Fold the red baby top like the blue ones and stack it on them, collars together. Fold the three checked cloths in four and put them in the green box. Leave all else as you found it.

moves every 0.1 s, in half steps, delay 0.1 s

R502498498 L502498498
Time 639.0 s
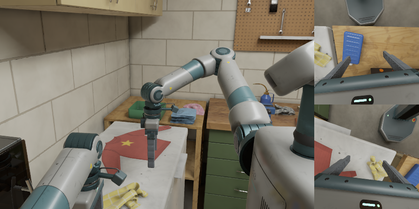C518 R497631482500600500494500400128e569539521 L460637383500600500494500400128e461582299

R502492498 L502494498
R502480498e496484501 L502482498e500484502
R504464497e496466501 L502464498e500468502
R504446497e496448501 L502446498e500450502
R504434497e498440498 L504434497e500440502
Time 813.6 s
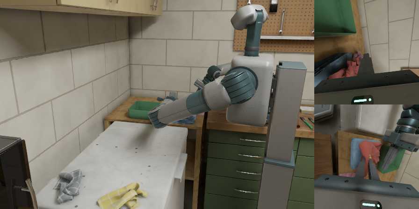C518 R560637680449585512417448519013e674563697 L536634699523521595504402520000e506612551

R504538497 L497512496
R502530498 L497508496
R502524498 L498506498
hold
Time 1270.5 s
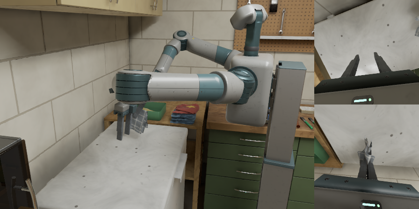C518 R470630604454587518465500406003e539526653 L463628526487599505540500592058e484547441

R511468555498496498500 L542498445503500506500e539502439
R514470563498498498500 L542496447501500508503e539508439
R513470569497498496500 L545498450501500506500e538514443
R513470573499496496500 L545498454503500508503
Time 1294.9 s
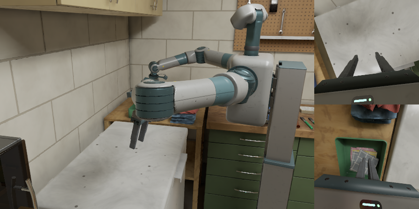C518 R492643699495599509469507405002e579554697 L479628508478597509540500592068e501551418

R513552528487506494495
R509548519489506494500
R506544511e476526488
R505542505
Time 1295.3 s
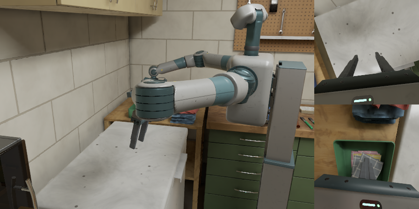C518 R494652704499600501466501406000e577560696 L479628508478597509540501592068e501551418

R505538505
R505534503500500500500
R505530503
R502522502
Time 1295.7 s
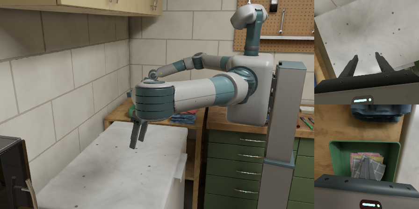C518 R495658705500600500465500406000e575563695 L479628508478597509540501592068e501551418

R500516500
hold
R502502498
hold
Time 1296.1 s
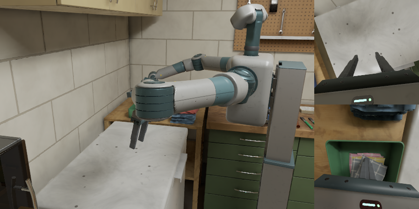C518 R494661705500600500465500406000e575565695 L479628508478597509540501592068e501551418

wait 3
R502504500
R502508500
R502510500
R502506500
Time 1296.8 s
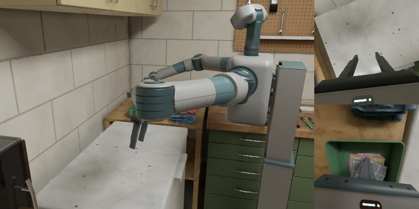C518 R495662705500600500465500406000e575566695 L479628508478597509540501592068e501551418

R502504500
hold
R502502498
R502502500
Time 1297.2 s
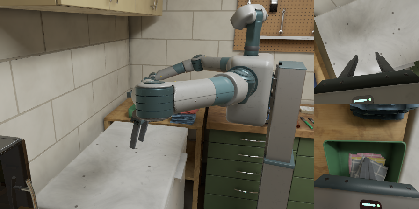C518 R495663705500600500465500406000e574567695 L479628508478597509540501592068e501551418

R503504504
R501504508500498500500
R500504512500496500500
R500502514
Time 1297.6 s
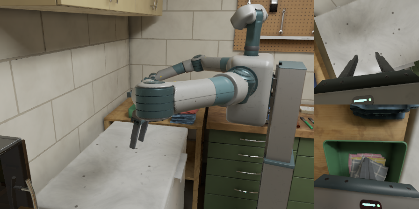C518 R494664706500600500466500406000e574567694 L479628508478597509540500592068e501551418

R500502514500496500500
R502500514500496500500
R502502514500496500500
R502502516500496500500
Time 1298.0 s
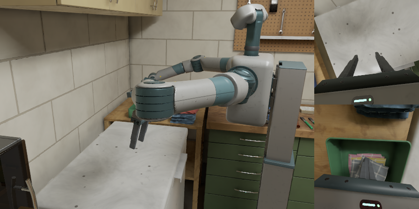C518 R494664708500600500468500405000e573568694 L479628508478597509540500592068e501551418

R501502516500496500500
R501500516500496500500
R500500514500496500500
R502500514500496500500
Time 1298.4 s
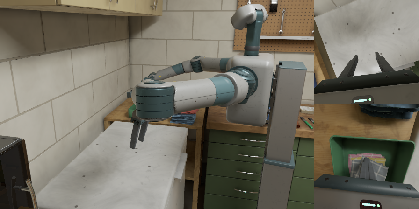C518 R494664710500600500470500405000e573568693 L479628508478597509540500592068e501551418

R508508515502494498500
R504502512502496500500
R501500508
hold
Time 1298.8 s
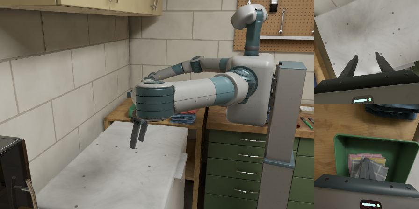C518 R494664712500600500473500404000e572569693 L479628508478597509540500592068e501551418

hold
hold
hold
R504496499500504500500e506534499
R504490499500510500510
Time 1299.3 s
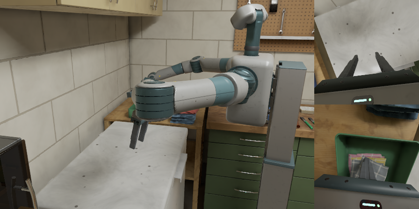C518 R493664713500600500473500404000e572569693 L479628508478597509540500592068e501551418

R504484501500518500507
R502476502500524500500
R502470500500528502504
R502468500500532502505
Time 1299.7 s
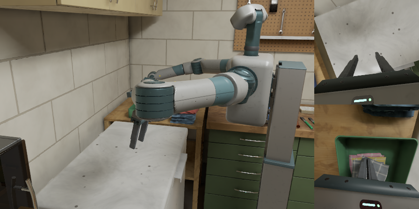C518 R494662713500600500465500406004e574572694 L479628508478597509540501592068e501551418

R504472501500534500500
R502478502498536500503
R502482502498540500500
R502486500500544500503
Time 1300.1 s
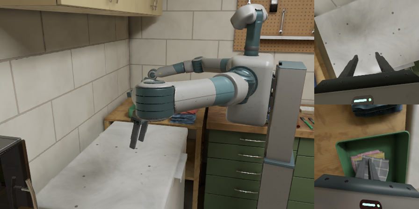C518 R494658713500600500448500415011e575570695 L479628508478597509540501592068e501551418

R502486500500546500500
R502488500500546500503
R502488502500546500500
R503490504500546500503
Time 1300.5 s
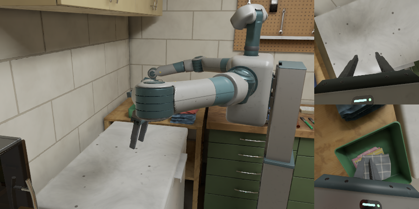C518 R494656714500600500427500431017e575569695 L479628508478597509540501592068e501551418

R503492504500546500500
R502492502500548500500
R504492501500548500500
R502494502500548500505
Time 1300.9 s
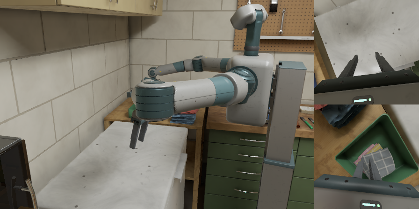C518 R494654714500600500411500454020e575568695 L479628508478597509540501592068e501551418

R503494504500546500500
R502496502500546500503
R502498502500546500500
R502498502500546500503
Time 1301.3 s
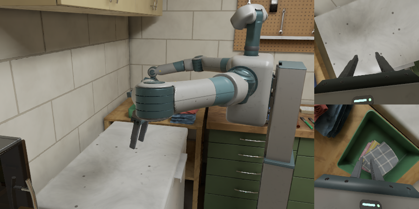C518 R494654715500600500402500480028e575568695 L479628508478597509540501592068e501551418

R503498504500546500500
R503498504500546500500e489496494
R503498504500548502500
R501498504500548502505
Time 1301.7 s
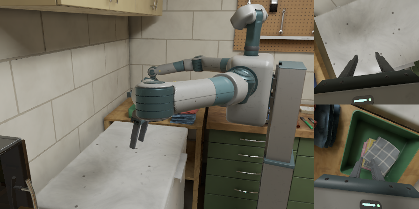C518 R494654715500600500400500507031e575568695 L479628508478597509540501592068e501551418

R500498502500546500500
R500500502500546500503
R500500502500546500500
R501500504500548500503
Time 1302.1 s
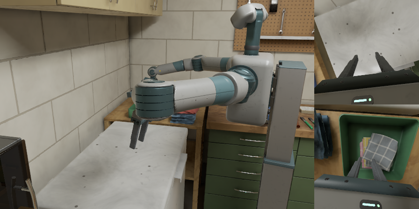C518 R494654716500600500406500534039e574567694 L479628508478597509540501592068e501551418

R501498504500546500500
R501498504500546500500
R503500504500546500500
R503502504500548500504
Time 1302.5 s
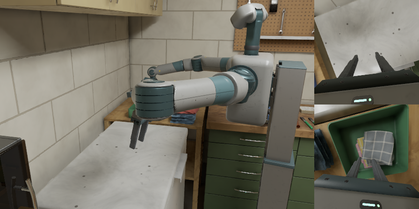C518 R493654717500600500419500559042e574567694 L479628508478597509540501592068e501551418

R501502504500548500500
R499502506500546500500
R499504506500546502500
R501506506500546502504
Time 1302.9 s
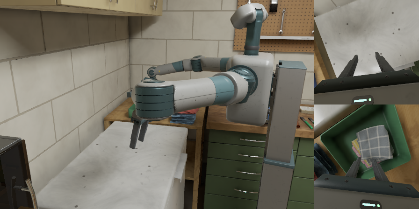C518 R493655718500600500438501579046e573568694 L479628508478597509540501592068e501551418

R501508504500546500500
R501508504500546500500
R498508502500546500500
R500508502500546500500
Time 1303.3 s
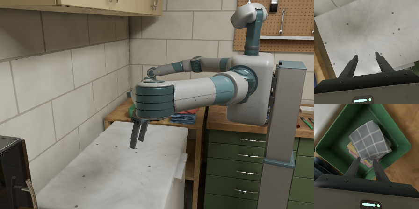C518 R493656719500600499462501592050e572569693 L479628508478597509540501592068e501551418

R500510500500540500500
R502512500500532500500
R502514500502522500500
R504514499502516500500
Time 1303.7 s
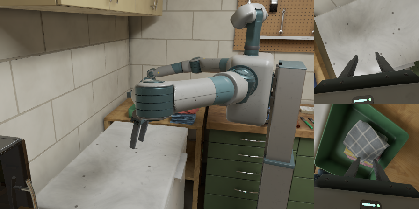C518 R492658719500600499485501599050e571570692 L479628508478597509540501592068e501551418

R504512499500512500500
R504510499500510500500
hold
hold
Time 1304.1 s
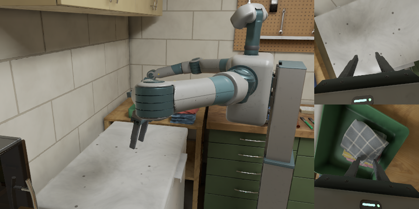C518 R492661719500600500494500600050e571571692 L479628508478597509540501592068e501551418

hold
hold
R502502498
R501508496
R503512495
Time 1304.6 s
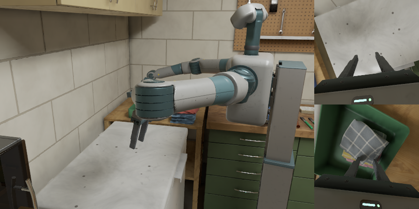C518 R492661719500600500495500600050e571572692 L479628508478597509540501592068e501551418

R504510497
R502506498
R502504500
R502502498
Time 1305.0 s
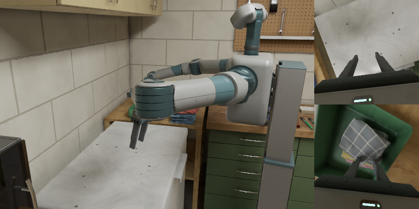C518 R492663719500600500495500600050e570573691 L479628508478597509540501592068e501551418

R502502500
R502502500
R502502502
R503502504500500500497
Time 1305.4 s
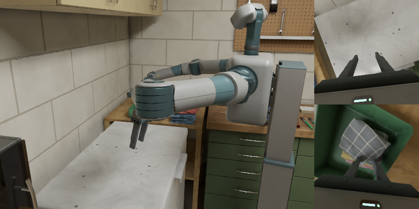C518 R492664719500600500495500600050e570573691 L479628508478597509540500592068e501550418

R503500506
R503500508500500500494
R503502508
R503502508500500502495
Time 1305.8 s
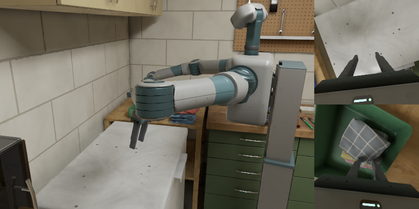C518 R492664720500600499495501600042e569574691 L479628508478597509540500592068e501551418

R503500508
R503500508502500500495
R501502508
R501502508502500500494
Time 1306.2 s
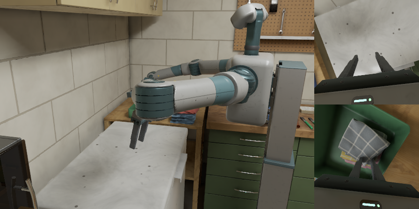C518 R492664721500600500495500600033e570574691 L479628508478597509540500592068e501551418

R503502508500500500500
R503502508500500500495
R505502505
hold
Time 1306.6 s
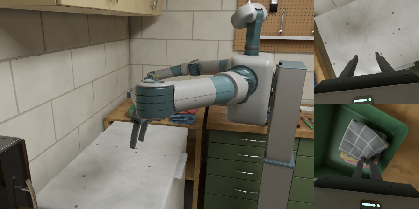C518 R492664722500600499495501600023e568574690 L479628508478597509540500592068e501551418

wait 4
R504500501504500499500
R504500501508500501500
R504498501514500500500
R504498501518500501500
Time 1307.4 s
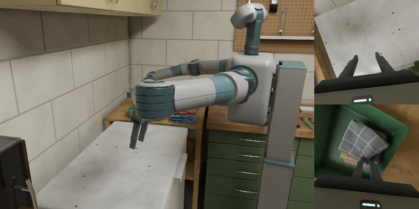C518 R492664722500600501495499600023e569574690 L479628508478597509540500592068e501551418

R504496499522500501500
R504496499525500502500
R504496499525500502500
R504496501525500502500
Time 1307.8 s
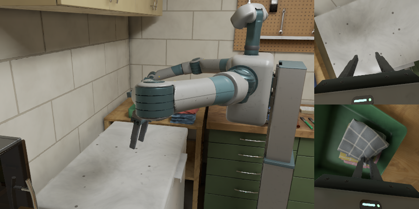C518 R492663722499599512495488599022e572571693 L479628508478597509540500592068e501551418

R502496500524500500500
R502494500524500500500
R502494500518500501500
R504492499514500500500
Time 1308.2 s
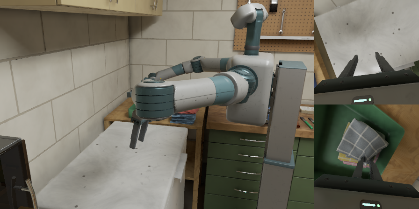C518 R492663722498597526495474596022e573569694 L479628508478597509540500592068e501551418

R504488501
R502482500502500500500
R502476502496500501500
R502472500494500501500
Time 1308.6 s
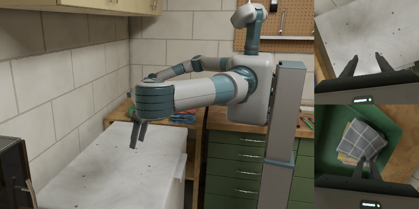C518 R492661722498595532495468595022e574567694 L479628508478597509540501592068e501551418

R502470498490500500500
R499468494486500498500
R494464491484500499500
R492460487484500499500
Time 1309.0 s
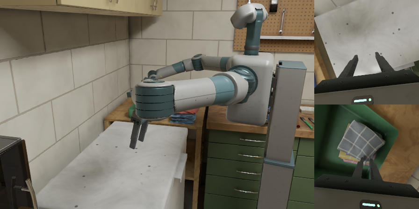C518 R492657722499596527495473596022e574565695 L479628508478597509540501592068e501550418

R492458487486500500500
R492458487486500500500
R494462489488500500500
R494472491490500500500
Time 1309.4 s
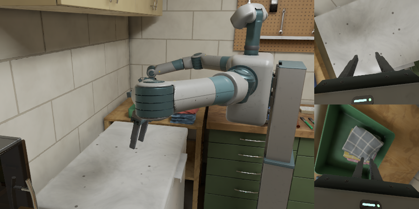C518 R490650720499598518495482598022e574563694 L479628508478597509540500592068e501550418

R497482494
hold
hold
hold
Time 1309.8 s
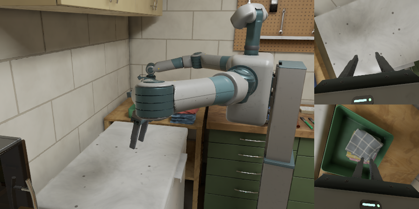C518 R489647719499599513495486599022e573562694 L479628508478597509540501592068e501551418

R496496501498504502503
R490494502496508503506
R478492503495514505500
R473492506493518507505
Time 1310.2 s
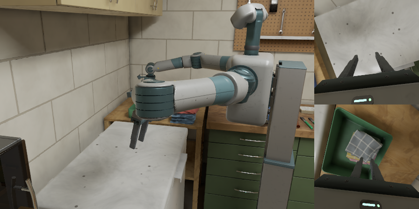C518 R488646719498599512498488599028e572562693 L479628508478597509540501592068e501551418

R467494507492522511500
R465494510490524512505
R463496508490524512500
R463498508490524512503
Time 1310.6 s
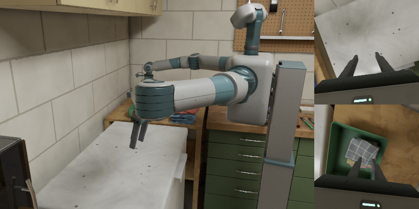C518 R482645721494600507511493599038e568564691 L479628508478597509540501592068e501551418

R465502510494526511500
R467508509498526511500
R469516509500526510500
R471522507501524508504
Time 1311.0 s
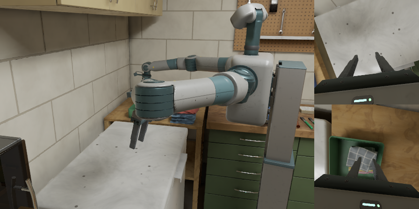C518 R476646722489599504526499597041e562566686 L479628508478597509540501592068e501550418

R479524505501520508500
R486524502501516506500
R496524503
R500524500
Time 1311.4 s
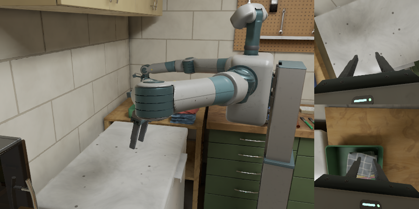C518 R472651723486599506537500593045e558569683 L479628508478597509540500592068e501550418

R500524500
R502524498
R502524498
R504522497
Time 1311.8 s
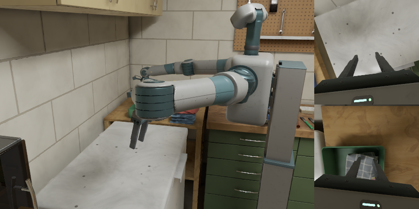C518 R471655724486599506538500593045e556572681 L479628508478597509540500592068e501551418

R504518497
R504512499
R504506499
hold
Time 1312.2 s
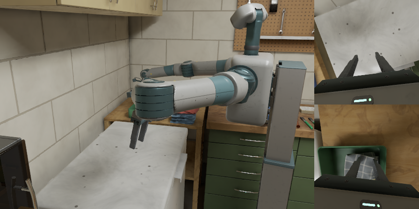C518 R471658724486599506538500593045e555574680 L479628508478597509540500592068e501551418

hold
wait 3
R506498497
R508498497
hold
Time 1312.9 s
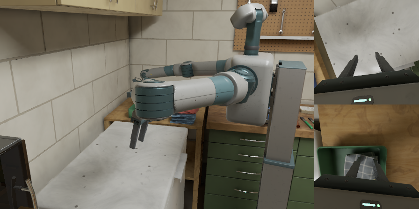C518 R471659724486599506538500593045e555575679 L479628508478597509540500592068e501551418

hold
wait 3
R504500497
R504504497
R504506497
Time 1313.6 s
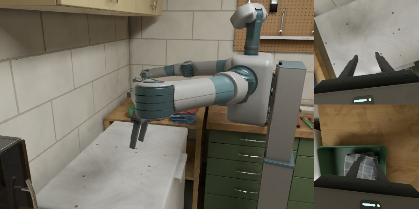C518 R471659724486599506538500593045e555575680 L479628508478597509540500592068e501551418

R504508497
R504508497
R504510497
R504508497
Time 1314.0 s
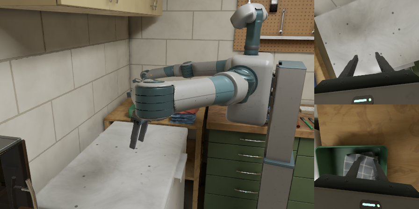C518 R471661724486599506538500593045e555576679 L479628508478597509540500592068e501551418

R504508497
R504506497
hold
hold
